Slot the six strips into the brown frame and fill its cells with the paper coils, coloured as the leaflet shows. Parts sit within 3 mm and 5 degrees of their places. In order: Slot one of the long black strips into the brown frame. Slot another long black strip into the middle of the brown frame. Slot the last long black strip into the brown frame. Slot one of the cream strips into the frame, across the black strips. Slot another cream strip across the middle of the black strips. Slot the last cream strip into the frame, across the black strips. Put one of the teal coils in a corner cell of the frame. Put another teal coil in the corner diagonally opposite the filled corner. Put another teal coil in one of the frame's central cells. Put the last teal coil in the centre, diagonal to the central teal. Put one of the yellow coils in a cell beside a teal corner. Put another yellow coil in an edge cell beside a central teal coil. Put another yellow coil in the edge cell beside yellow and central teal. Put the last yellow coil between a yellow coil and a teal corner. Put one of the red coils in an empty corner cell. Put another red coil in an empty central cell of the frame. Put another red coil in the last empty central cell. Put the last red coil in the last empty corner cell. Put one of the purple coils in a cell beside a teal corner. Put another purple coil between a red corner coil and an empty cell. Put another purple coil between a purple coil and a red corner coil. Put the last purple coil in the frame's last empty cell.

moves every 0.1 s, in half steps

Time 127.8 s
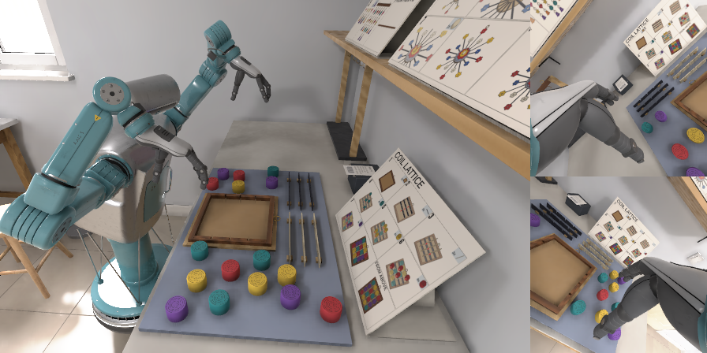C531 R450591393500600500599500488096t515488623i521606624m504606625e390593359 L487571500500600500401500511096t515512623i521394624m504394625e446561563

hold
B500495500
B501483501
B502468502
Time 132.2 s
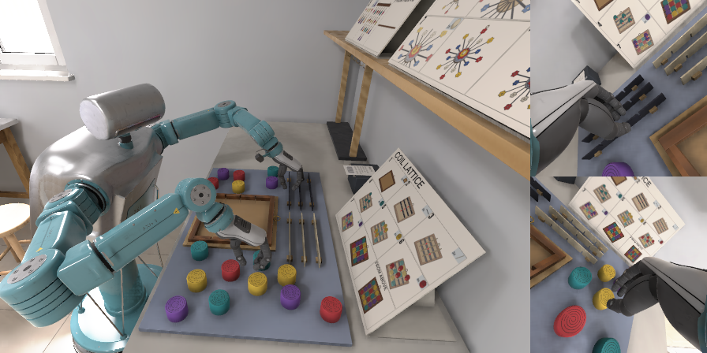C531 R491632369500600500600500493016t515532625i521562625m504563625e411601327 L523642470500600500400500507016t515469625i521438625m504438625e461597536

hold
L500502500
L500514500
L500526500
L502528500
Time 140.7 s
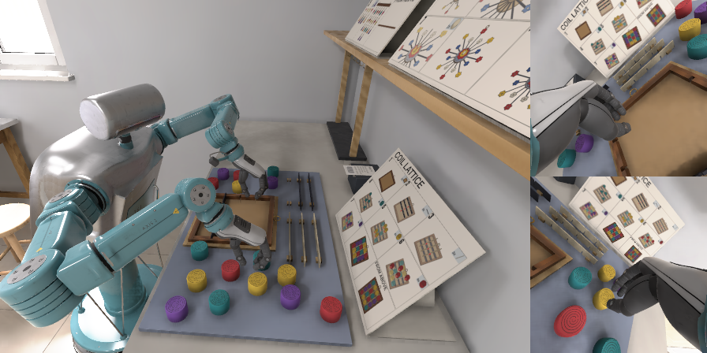C531 R491632369500600500600500493016t515532625i521562625m504563625e411601327 L493635447497600499400497508016t515469624i522438625m505438625e461587523

L598498556
L598502556500498498500
L598500556500498498500
L596502555
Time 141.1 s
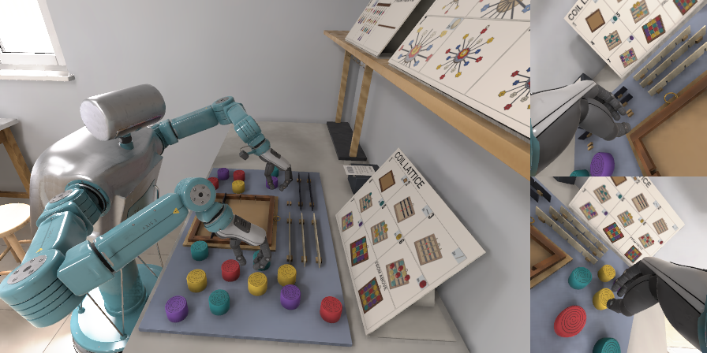C531 R491631369500600500600500493016t515532625i521562625m504563625e411602327 L514634459498600499400498507016t515469624i522438625m505438625e462592529

L596506555501498496500e503512505
L591514552e504516501
L563530537
L532548520
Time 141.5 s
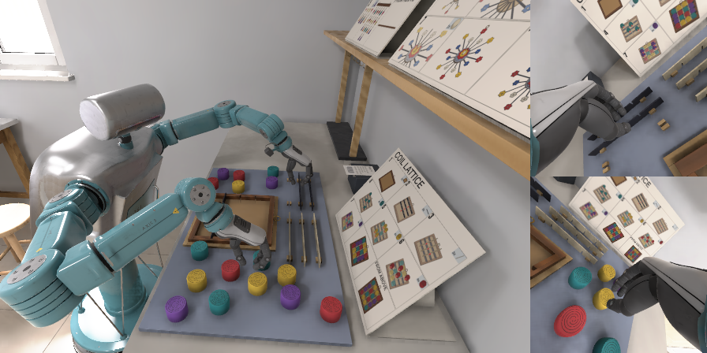C531 R491632369500600500600500493016t515532625i521562625m504563625e411601327 L531638469499600499400499507016t515469624i522438625m505438625e463596529

L511534507
L502512500
hold
hold
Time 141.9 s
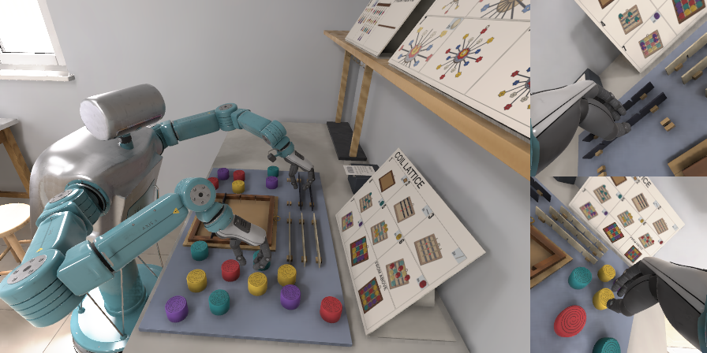C531 R491631369500600500600500493016t515532625i521562625m504563625e411601327 L533642470500600499400500507016t515469624i522438625m505438625e463598530

L501516496502500500500
L501528494
L501530494
L500520498
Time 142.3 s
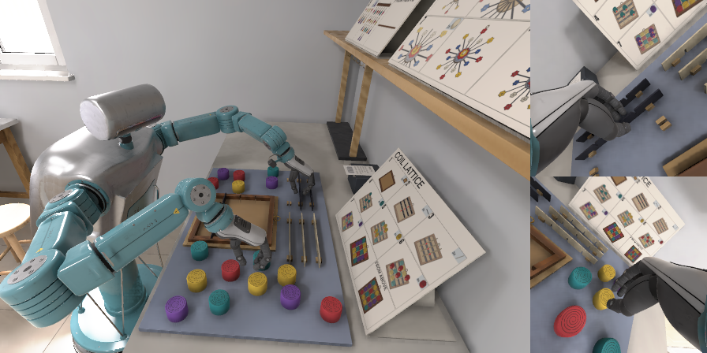C531 R491632369500600500600500493016t515532625i521562625m504563625e411601327 L533647469500600500400500507016t515469624i522438625m505438625e464600529

L500512500
hold
hold
hold
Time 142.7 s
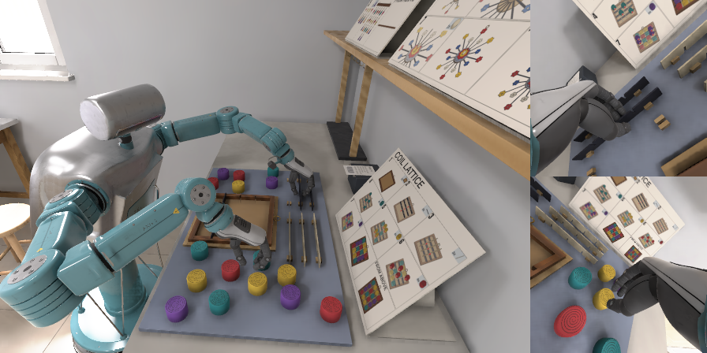C531 R491632369500600500600500493016t515532625i521562625m504563625e411601327 L533648469500600500400500507016t515469624i522438625m505438625e464601529

Lt499498501i500503500m499503500
hold
Lt500496500m500503500
Lt501494500i500503500m500503500
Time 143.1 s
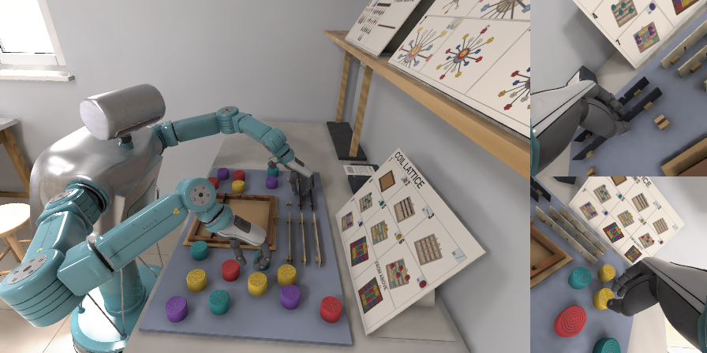C531 R491632369500600500600500493016t515532625i521562625m504563625e411601327 L533648469500600500400500507010t515466625i522441625m504442625e464601529

Lt501493499m500504499
Lt501494499i500503500m500504499
Li500503500m500504499
Lt500497499i499503499m500504499
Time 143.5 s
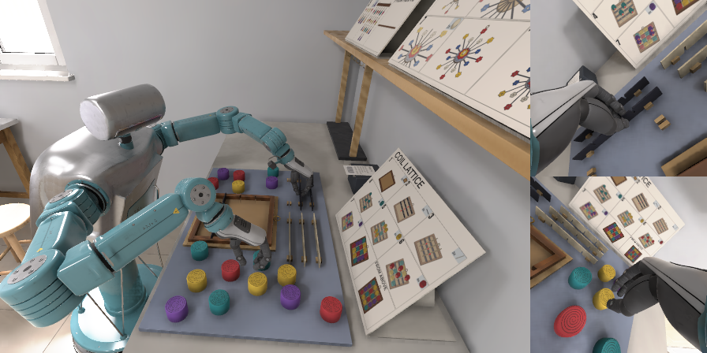C531 R491632369500600500600500493016t515532625i521562625m504563625e411601327 L533648469500600500400500507001t516461624i522445625m504445625e464601529

Lt500495499i499504499m501504499
Lt500494498i499504499m501505498
Lt500492498
Li500505498m500506497
L500496500t500492497i500506498
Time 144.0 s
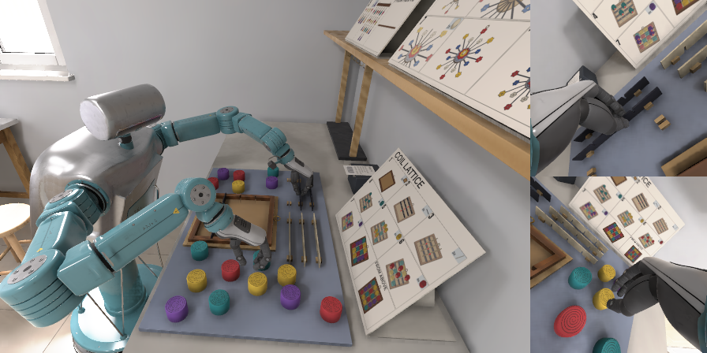C531 R491632369500600500600500493016t515532625i521562625m504563625e411601327 L533648469500600500400500507000t515460625i521446625m505447624e464601529

L500482500
L496462499
L488438491e494464492
L475424482
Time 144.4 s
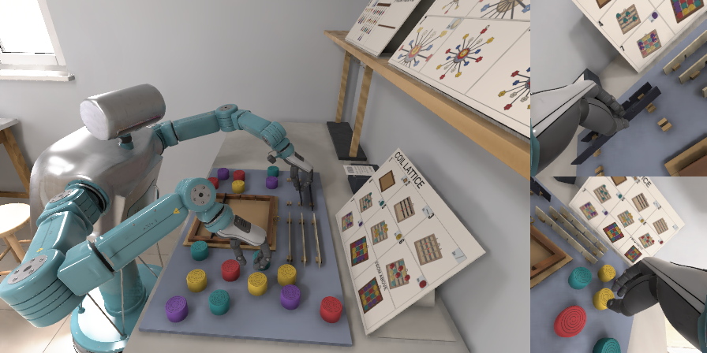C531 R491632369500600500600500493016t515532625i521562625m504563625e411601327 L532641469500600500400500507000t515461624i521447625m504448624e463597529

L453438464
L431464451
L419484442500502500500
L418494440e495480485
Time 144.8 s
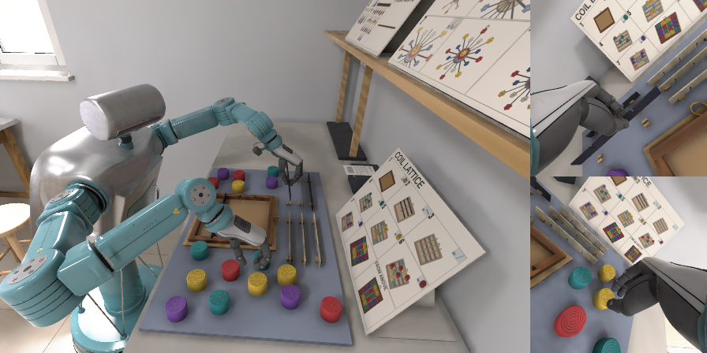C531 R491632369500600500600500493016t515532625i521562625m504563625e411601327 L519631459500600500400500507000t515461624i521447625m504448624e462591527

L416500439498502501500e496482481
L416502439e496480472
L416500439
L418500440500500502500
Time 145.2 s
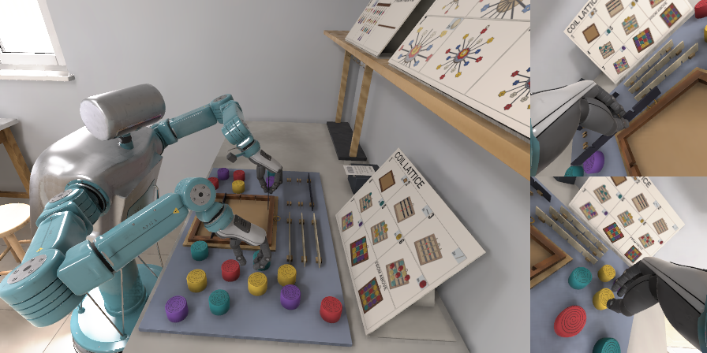C531 R491631369500600500600500493016t515532625i521562625m504563625e411601327 L502631446500600499400500508000t515461624i521447625m504448624e461587521

L418500440
L416504439498502501500
L417512442e494486447
L426524448500502502500
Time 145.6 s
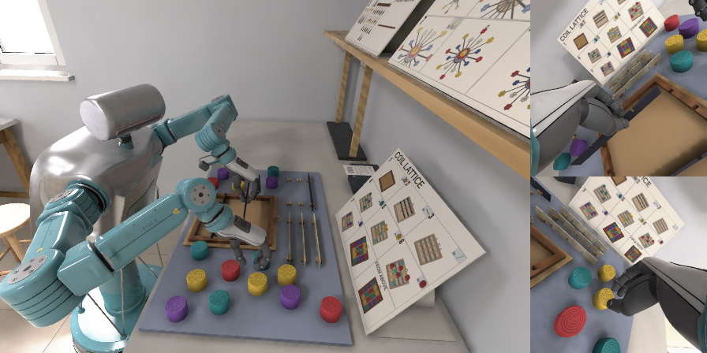C531 R491632369500600500600500493016t515532625i521562625m504563625e411601327 L484633434500600498400500509000t515461624i521447625m504448624e460584511

L449538463500502502500
L474546480
L491532494
hold
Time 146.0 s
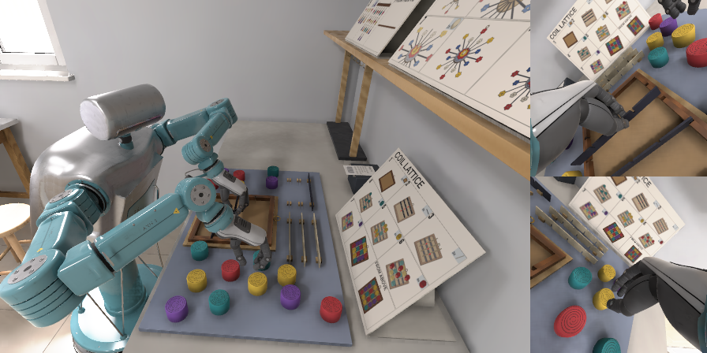C531 R491632369500600500600500493016t515532625i521562625m504563625e411601327 L477640428499600498400499509000t515461624i521447625m504448624e461587505

L498500500
hold
hold
L502506499500504500500
L502510499500506502500
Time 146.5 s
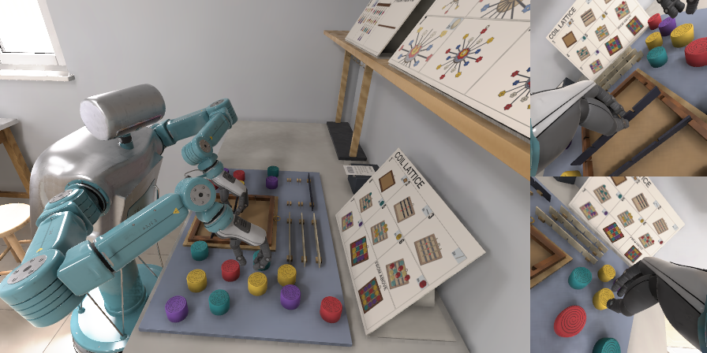C531 R491631369500600500600500493016t515532625i521562625m504563625e411601327 L477641428499600498401499510000t515461624i521447625m504448624e461587505

L502512499500506502500
L500508500
hold
L500502500
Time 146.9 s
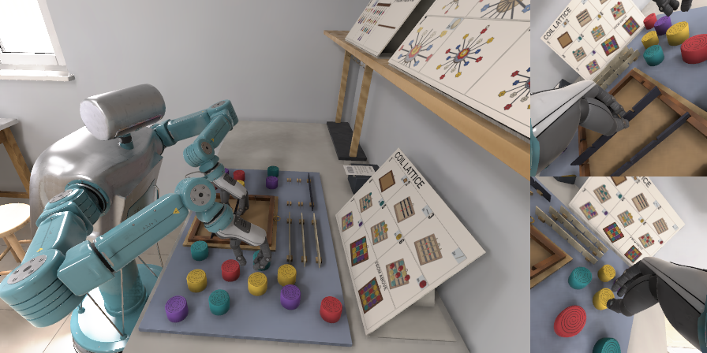C531 R491632369500600500600500493016t515532625i521562625m504563625e411601327 L477643428498600497401498513000t515461624i521447625m504448624e462588505

hold
hold
L500502500502498500500
L500504500
L500510500
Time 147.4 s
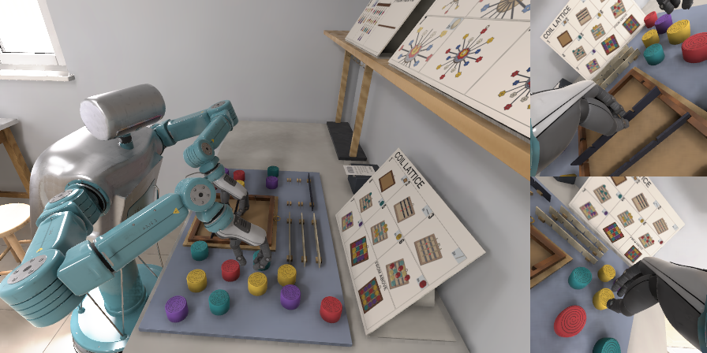C531 R491632369500600500600500493016t515532625i521562625m504563625e411601327 L477643428498600498401498512000t515461624i521447625m504448624e462588505

L500516502
L500520502
L500518500
L500512498
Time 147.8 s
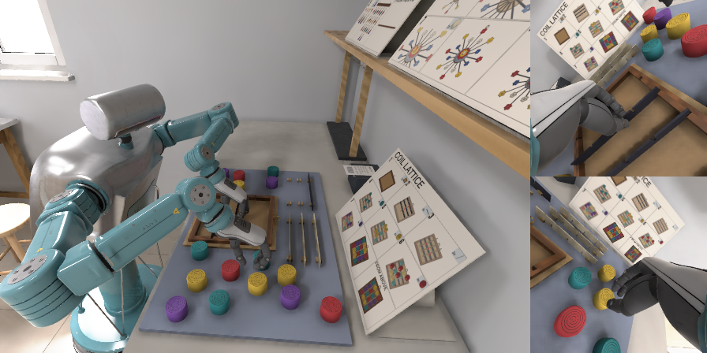C531 R491632369500600500600500493016t515532625i521562625m504563625e411601327 L477647428498600498401498512000t515461624i521447625m504448624e462590505

hold
L500502500
hold
Lt499498500i500501500m500499500
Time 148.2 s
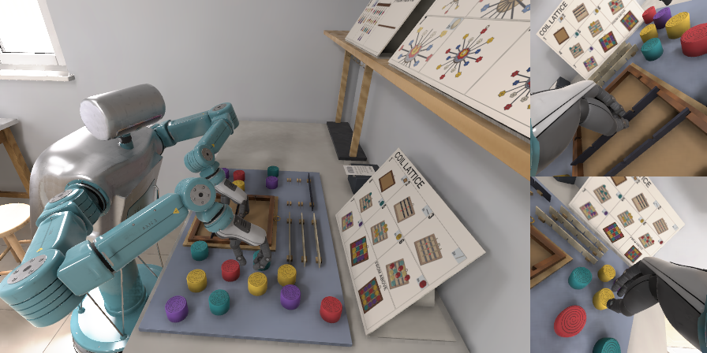C531 R491632369500600500600500493016t515532625i521562625m504563625e411601327 L477647428498600498401498512000t515461624i521447625m504448624e462591505

Lt500499500m500499500
Lt500500499i500499500
Lt500501500m500499500
Lt500502500i500498500m500498500
L500500500t500502500i500497500m500498500
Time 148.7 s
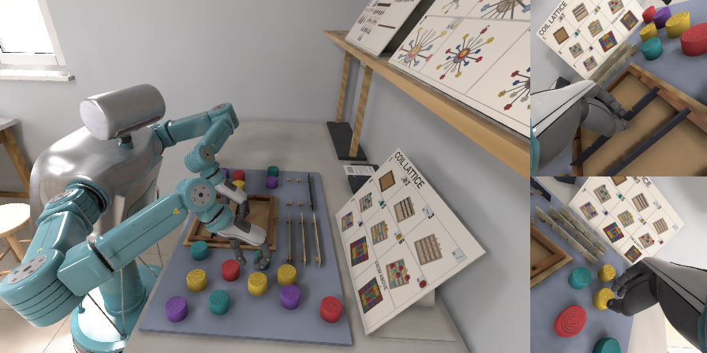C531 R491632369500600500600500493016t515532625i521562625m504563625e411601327 L477647428498600498401498512003t515464625i521445625m504445624e462591505

Lt500505500i500494500m500494500
Li500494500m500494501
L500496500i500495500m500495501
L500480500m500497501
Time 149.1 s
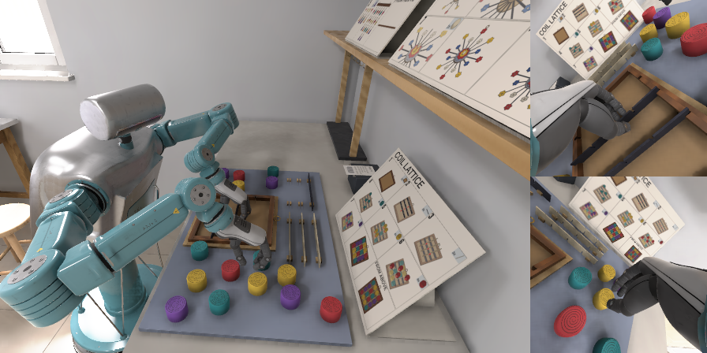C531 R491632369500600500600500493016t515532625i521562625m504563625e411601327 L477647428498600498401498512014t515468625i521439625m504439625e462591505

L503460503t500501500e491474504
L522442513
L543438527502498499500
L569458541
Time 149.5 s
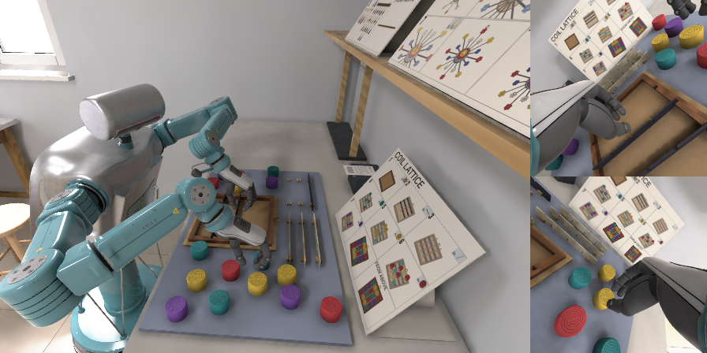C531 R491631369500600500600500493016t515532625i521562625m504563625e411601327 L483635432498600499401498511015t515469625i521438625m504438625e461586508

L585484551
L594500557500498500500
L595502557e505514540
L594500557500498498500
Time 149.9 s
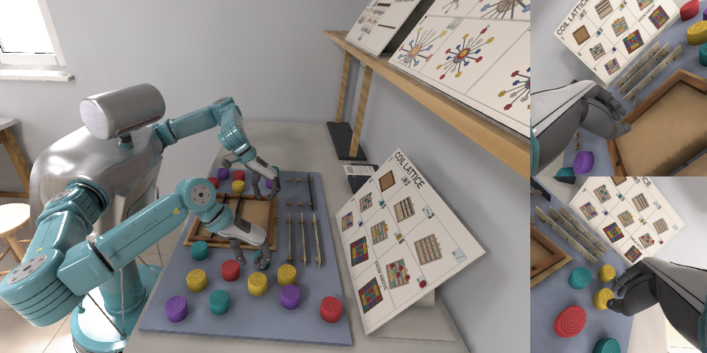C531 R491631369500600500600500493016t515532625i521562625m504563625e411601327 L503634444498600499401498510016t515469625i521438625m504438625e462588518

L593498559
L595502559500498498500
L595500557500496498500
L592498556
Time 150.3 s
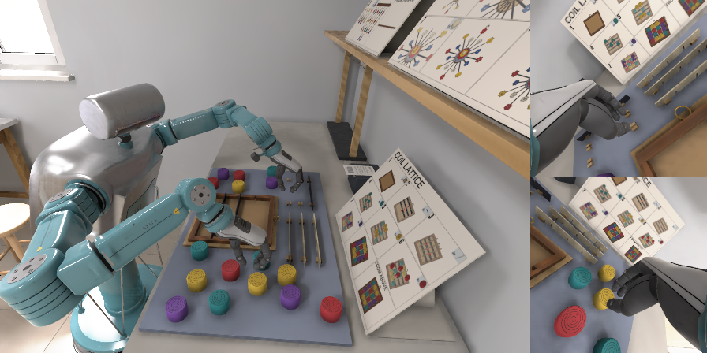C531 R491632369500600500600500493016t515532625i521562625m504563625e411601327 L522634456499600500400499508016t515469625i521438625m504438625e463592522

L592500556500498498500e504512499
L594508557
L587514551501498496500
L559532536
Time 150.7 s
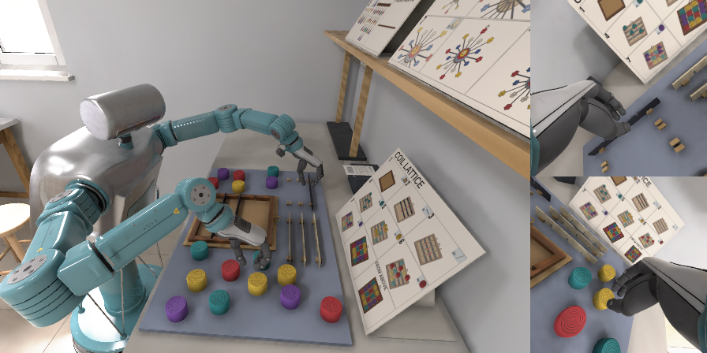C531 R491631369500600500600500493016t515532625i521562625m504563625e411601327 L541637468499600500400499507016t515469625i521438625m504438625e464596521

L531544517500498498500
L511534505
hold
hold
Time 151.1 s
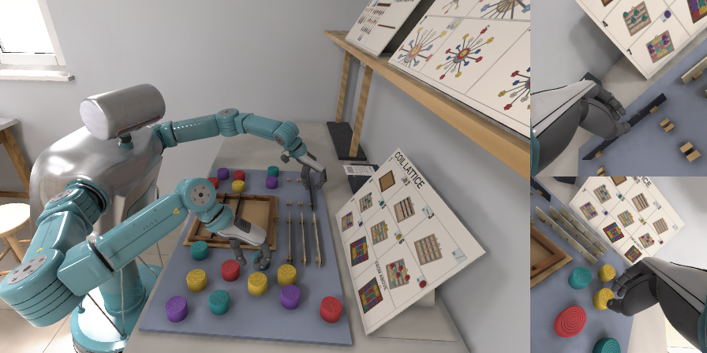C531 R491631369500600500600500493016t515532625i521562625m504563625e411601327 L543642469500600500400500507016t515469625i521438625m504438625e465600520

hold
L500514500
L498528500
L498532500
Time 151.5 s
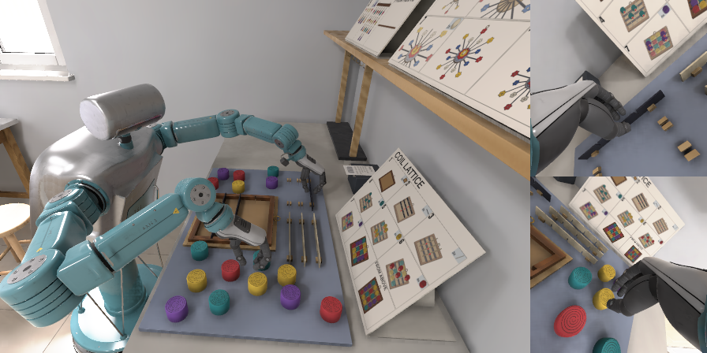C531 R491632369500600500600500493016t515532625i521562625m504563625e411601327 L543646469500600500400500507016t515469625i521438625m504438625e465602521

L500522498
L500512500
hold
L500500500
hold
Lt500496500i500503500m500503500
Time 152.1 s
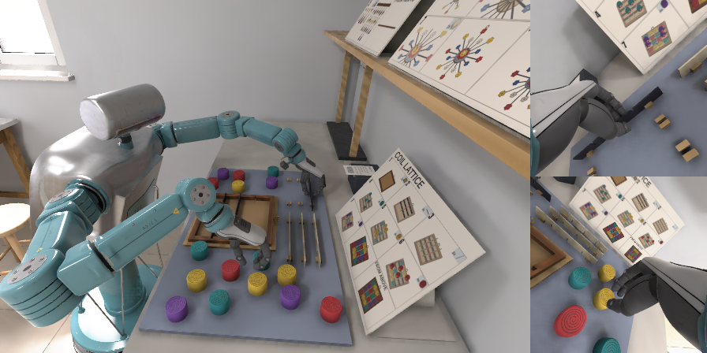C531 R491632369500600500600500493016t515532625i521562625m504563625e411601327 L543648469500600500400500507016t515469625i521438625m504438625e466603521

hold
Lt500496500m500503500
Lt501495500i500503500m500503500
Lt501494499m500504499
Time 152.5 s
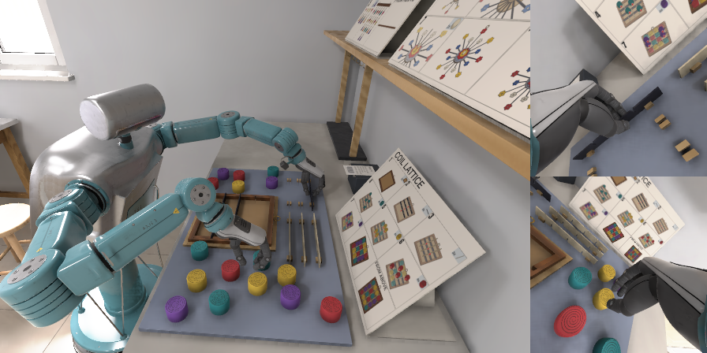C531 R491632369500600500600500493016t515532625i521562625m504563625e411601327 L543648469500600500400500507007t515464625i521441625m504442625e466603521

Li500503500m500504499
Li500503500m500504499
Lt500497499m500504499
Lt500495499i500504499m500504499
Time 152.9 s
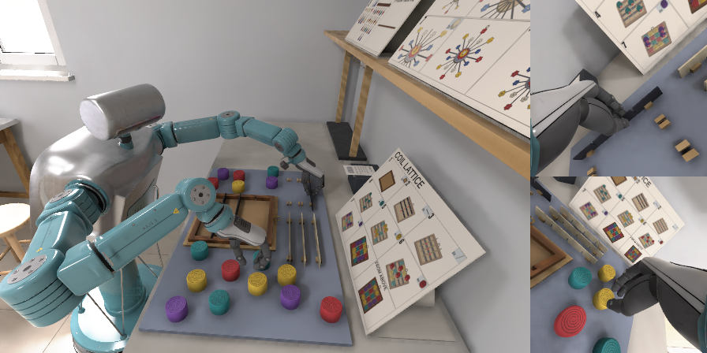C531 R491632369500600500600500493016t515532625i521562625m504563625e411601327 L543648469500600500400500507001t516461624i521444625m504445625e466603521

Lt500494499i500504499m500504499
Li500505498m500505498
Lt499492498i499506498m500506497
hold
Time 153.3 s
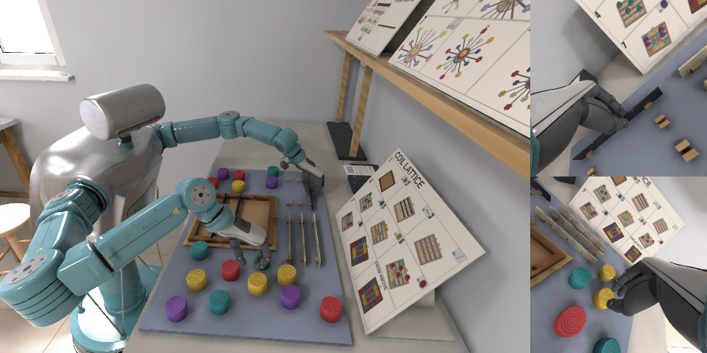C531 R491632369500600500600500493016t515532625i521562625m504563625e411601327 L543648469500600500400500507000t515461625i521446625m504446625e466603521

L500498500
L500482500
L499464498e495476497
L490440491
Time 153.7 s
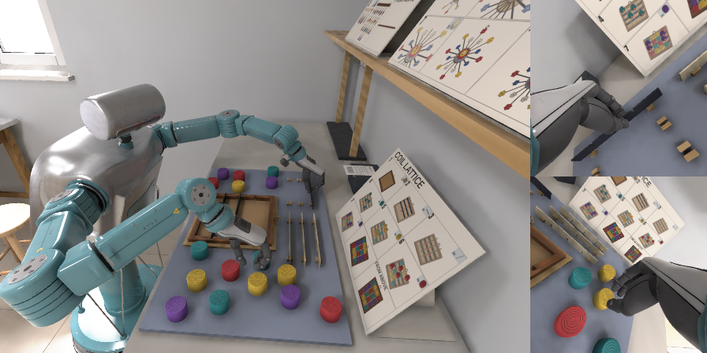C531 R491632369500600500600500493016t515532625i521562625m504563625e411601327 L543644469500600500400500507000t515461625i521447625m503447624e465601521

L477428482
L456438467500502500500
L435462452
L425482441500502500500
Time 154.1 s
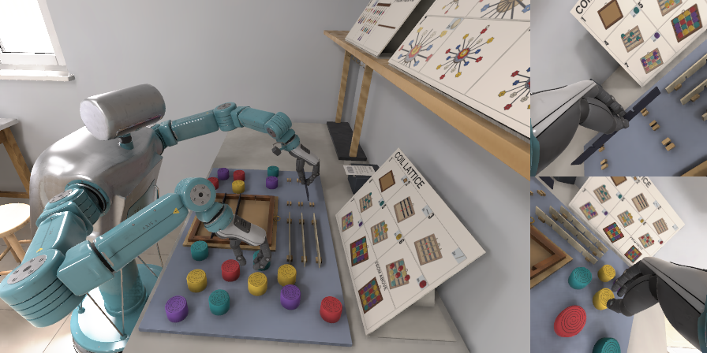C531 R491631369500600500600500493016t515532625i521562625m504563625e411601327 L534632462500600500400500507000t515461625i521447625m503447624e464594520

L422494439500504500500e493476494
L420500438
L420500438498502501500
L420502438
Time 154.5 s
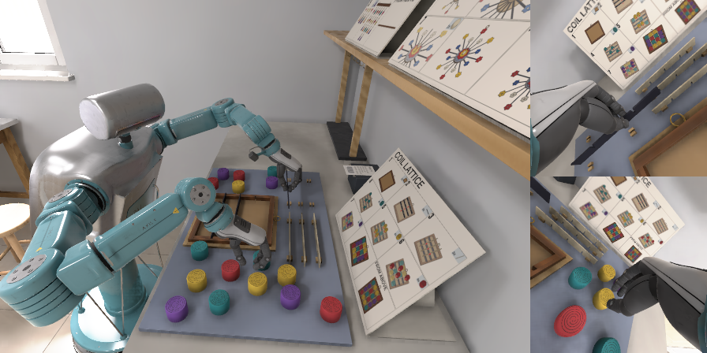C531 R491631369500600500600500493016t515532625i521562625m504563625e411601327 L518631449501600500400501509000t515461625i521447625m503447624e462590518

L422500439500502502500
L420500438500504502500
L420502436e493484459
L424514439500502502500e494490455
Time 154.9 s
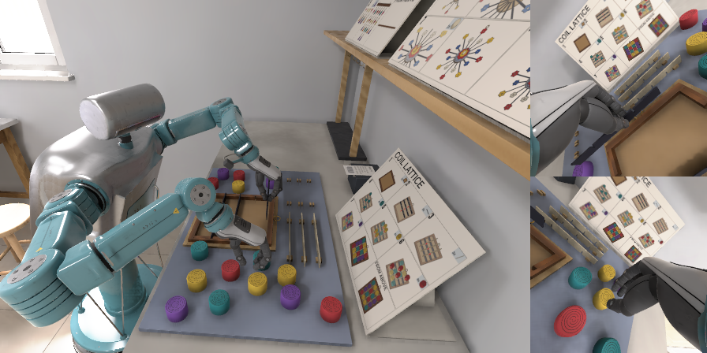C531 R491632369500600500600500493016t515532625i521562625m504563625e411601327 L501632436500600499401500511000t515461625i521447625m503447624e462587511

L431528445500502500500e495496462
L453540464
L475542482500502502500
L493530494
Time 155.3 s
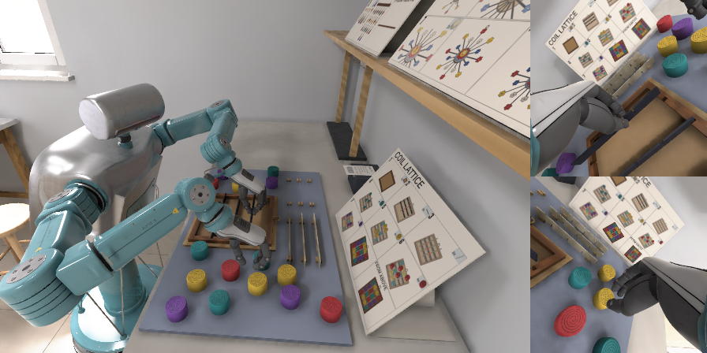C531 R491631369500600500600500493016t515532625i521562625m504563625e411601327 L490639427500600499401500512000t515461625i521447625m503447624e461588505

L499512498
hold
hold
L500504500499500506500
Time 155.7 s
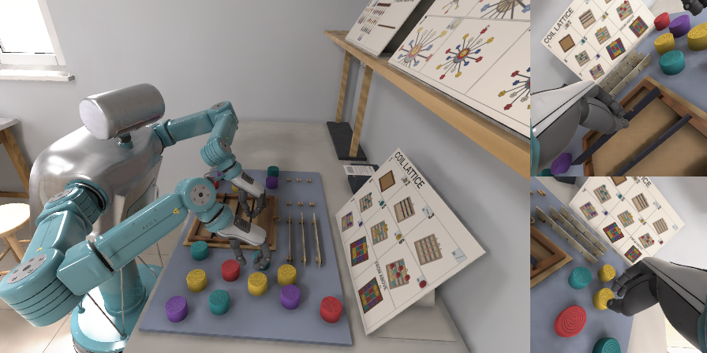C531 R491632369500600500600500493016t515532625i521562625m504563625e411601327 L490640427499600499401499513000t515461625i521447625m503447624e462589505

L500508500497502512500
L502508500
L502508500499500504500
hold
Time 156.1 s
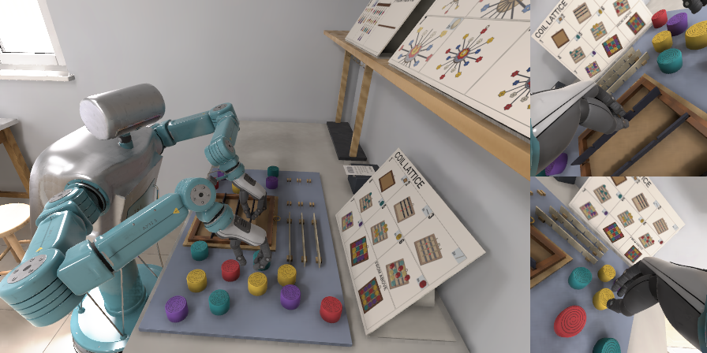C531 R491632369500600500600500493016t515532625i521562625m504563625e411601327 L490642427494600497401494513000t515461625i521447625m503447624e463591505

hold
hold
L500502500
L500504502502500500500
L500510502
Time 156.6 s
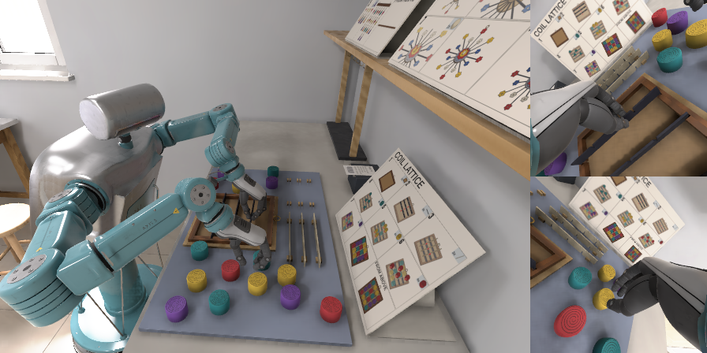C531 R491632369500600500600500493016t515532625i521562625m504563625e411601327 L490643427493600498401494513000t515461625i521447625m503447624e463591505

L500516500
L500520498
L500520500
hold
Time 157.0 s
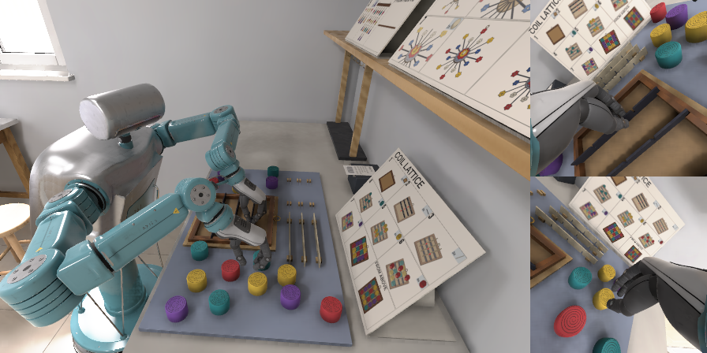C531 R491632369500600500600500493016t515532625i521562625m504563625e411601327 L490646427493600498401493513000t515461625i521447625m503447624e463593505

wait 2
Lt499498499i500501500m501500500
Lt500499500m501500500
Lt500501500i500500499m499500500
Lt500501500i500499500m499499500
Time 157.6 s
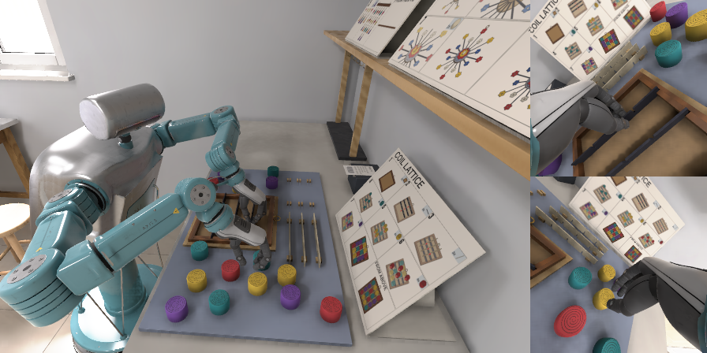C531 R491632369500600500600500493016t515532625i521562625m504563625e411601327 L490647427493600498401494513001t515462625i521446625m504447624e463593505

L500502500t500501500i500498500m499498500
Lt500502500i500497500m500497500
Lt500506500i500494500m500494500
L500496500t500507499i500494500m501494500
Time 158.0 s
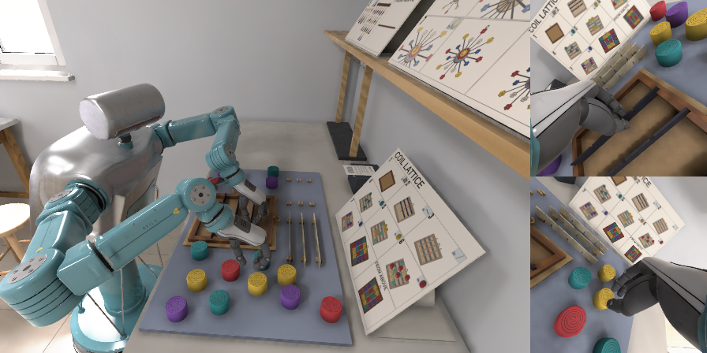C531 R491632369500600500600500493016t515532625i521562625m504563625e411601327 L490647427493600498401493513007t515465625i521442625m503443624e463594505

L500478500t500505499
R503500505 L501456502t500502500m501497501
R520502527 L505434515500506498500e489462520
R541504553 L508426535500510498500
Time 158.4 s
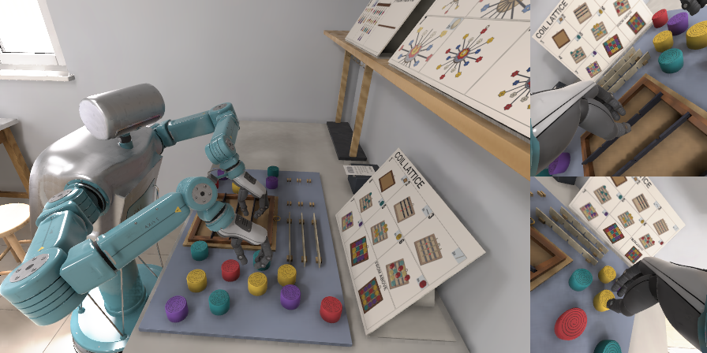C531 R493632371500600500600500493016t515532625i521562625m504563625e413601328 L490639428494600499401494515016t515469625i521438625m504438625e462589507

R557506573 L517446570500514498500
R563506582500498500500e575482557 L523478596500516498500
R566508587e575484565 L526496609500518498500
R566508585e572488570 L525498611500518498500
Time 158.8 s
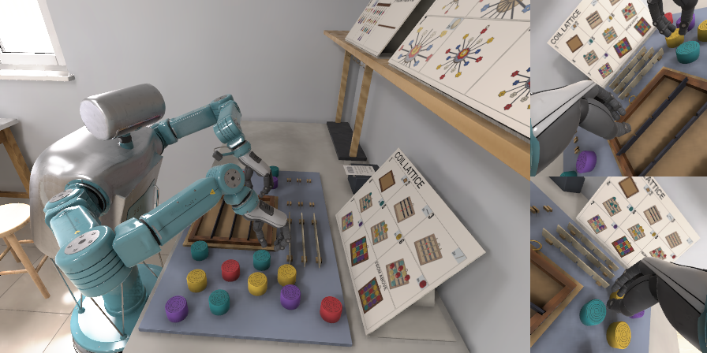C531 R506633388499600500600501494016t515532625i521562625m504563625e429598340 L495632447496600499403496526016t515469625i521438625m504438625e461588526

R565514583e567496573 L526500609500518498500
R559522580e561502574 L526500609500516498500
R542538557e540510550 L525500611500516498500
R524546530e521520523 L525500611500518498500
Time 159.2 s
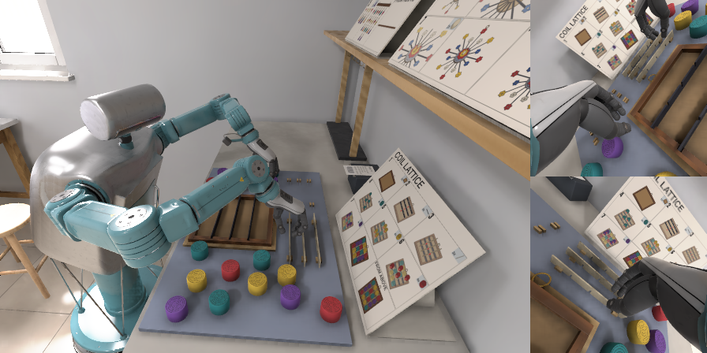C531 R518638404499600500600501494016t515532625i521562625m504563625e441598354 L500631470498600500407498538016t515469625i521438625m504438625e455593548

R510534511 L526500609500518498500
L526500609500516498500
L525500611500516498500e452522565
L526500607500516498500
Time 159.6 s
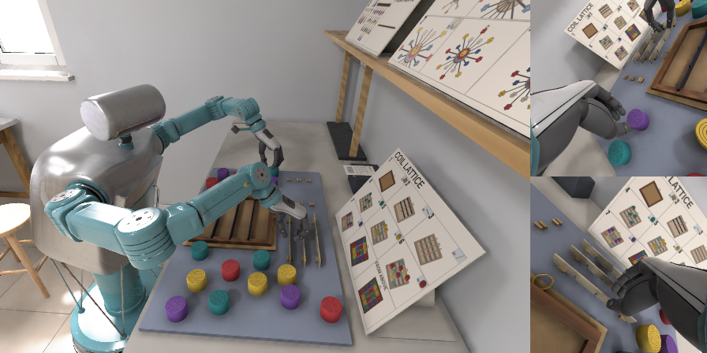C531 R519642405500600500600500494016t515532625i521562625m504563625e442600355 L505631493499600500413500549016t515469625i521438625m504438625e445599565

L522500589500514498500
L517502568502510499500
L510500537
L503500513
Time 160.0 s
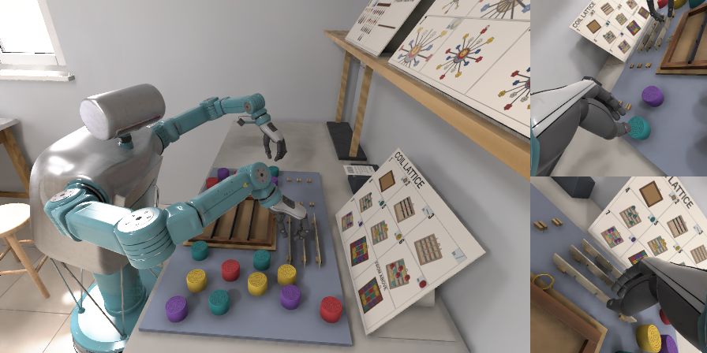C531 R519642405500600500600500494016t515532625i521562625m504563625e442600355 L509631508501600500417500555016t515469625i521438625m504438625e440603571

L500500502500500500500
L500500500
R500502500
R500514500
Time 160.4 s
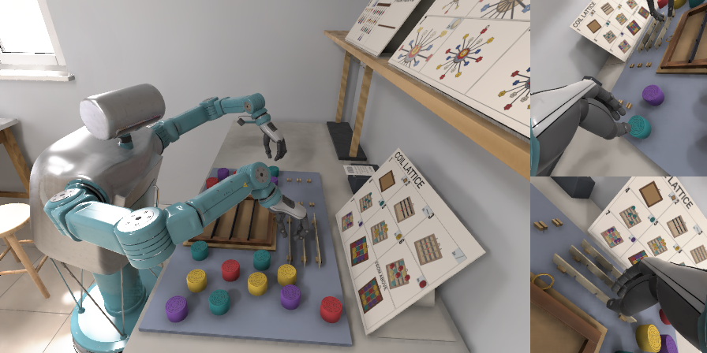C531 R519642405500600500600500494016t515532625i521562625m504563625e442600355 L509631508501600500417500555016t515469625i521438625m504438625e439603571

R500528498500502500500
R499530498
R498522500
R500512500
